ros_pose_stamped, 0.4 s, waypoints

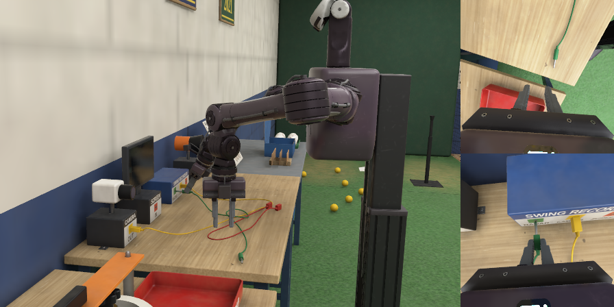R 573 -331 54, 47 -4 -88, -10 -100 0, 13. L 372 303 133, -1 0 -100, -99 -15 1, 31. Base. Camera 253 1592 558, 8 -98 -18, -100 -8 2
right_pose: {position: {x: 0.5732, y: -0.3310, z: 0.0540}, orientation: {x: 0.968, y: -0.049, z: 0.246, w: 0.010}}
right_gripper: {position: 0.0125}
left_pose: {position: {x: 0.3718, y: 0.3033, z: 0.1333}, orientation: {x: 0.758, y: -0.653, z: -0.001, w: 0.003}}
left_gripper: {position: 0.0308}
base: {forward: 0.0000, left: 0.0000, turn_left: 0.000}

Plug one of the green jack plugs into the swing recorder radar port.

right_pose: {position: {x: 0.5854, y: -0.3322, z: 0.0548}, orientation: {x: 0.968, y: -0.044, z: 0.249, w: 0.010}}
right_gripper: {position: 0.0000}
left_pose: {position: {x: 0.3724, y: 0.3041, z: 0.1330}, orientation: {x: 0.760, y: -0.650, z: 0.001, w: 0.002}}
